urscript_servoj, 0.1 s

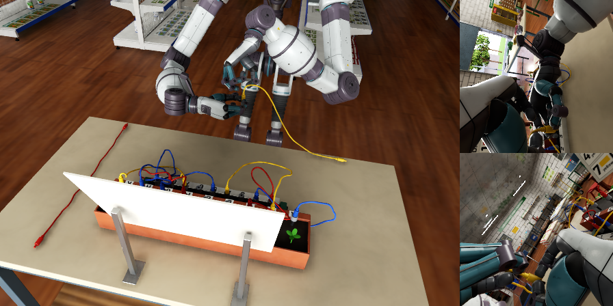R joints 36 28 -25 90 120 -68 13, 603 -28 233, -60 80 0, 80 60 0, 0, tips 24 45 132, 27 71 135, 8 56 79. L joints 53 17 -50 126 10 -100 -7, 604 -35 277, 50 39 -77, -61 79 1, 12, tips 24 -35 133, 26 -81 135, 9 -54 93. Torso joints 552. Base. Camera 1589 101 861, -74 -13 -66, -21 98 4
servoj([0.6277, 0.4886, -0.4388, 1.5703, 2.1022, -1.1860, 0.2285]) # right
rq_move(255) # right
set_thumb([0.024, 0.045, 0.132]) # right
set_index([0.027, 0.071, 0.135]) # right
set_middle([0.008, 0.056, 0.079]) # right
servoj([0.9275, 0.2927, -0.8722, 2.2033, 0.1682, -1.7478, -0.1278]) # left
rq_move(229) # left
set_thumb([0.024, -0.035, 0.133]) # left
set_index([0.026, -0.081, 0.135]) # left
set_middle([0.009, -0.054, 0.093]) # left
set_torso([0.552])
set_base([0.000, 0.000, 0.0000])

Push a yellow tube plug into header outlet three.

rq_move(254) # right
set_thumb([0.027, 0.056, 0.127]) # right
set_index([0.029, 0.060, 0.129]) # right
set_middle([0.008, 0.055, 0.079]) # right
servoj([0.9268, 0.2935, -0.8716, 2.2035, 0.1687, -1.7466, -0.1278]) # left
set_index([0.026, -0.082, 0.135]) # left
set_base([0.000, 0.000, 0.0001])
